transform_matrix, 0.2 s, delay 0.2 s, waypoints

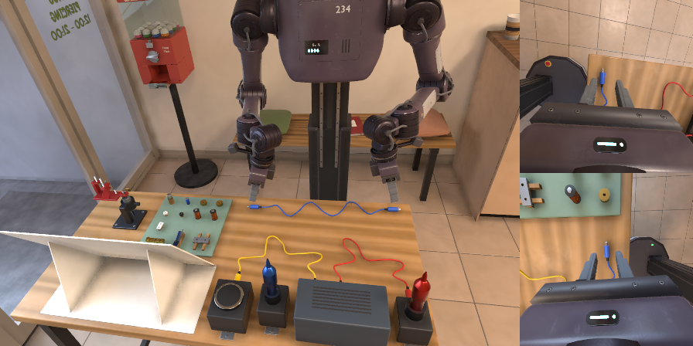R 318 -217 68, 1 -28 -96, -100 -6 0, 34. L 296 194 71, 13 27 -95, 99 3 14, 34. Base. Camera 1110 28 772, -77 -21 -61, -18 98 -11
right matrix: 0.059 -0.998 0.015 0.318 -0.958 -0.061 -0.280 -0.217 0.281 0.002 -0.960 0.068; gripper: 0.034
left matrix: -0.066 0.990 0.127 0.296 0.961 0.029 0.274 0.194 0.267 0.140 -0.953 0.071; gripper: 0.034
base: 0.000 0.000 0.000

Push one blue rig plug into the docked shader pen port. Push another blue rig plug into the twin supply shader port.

right matrix: 0.056 -0.998 0.012 0.317 -0.959 -0.057 -0.279 -0.217 0.279 0.004 -0.960 0.065
left matrix: -0.068 0.990 0.125 0.296 0.961 0.031 0.275 0.195 0.268 0.138 -0.953 0.068
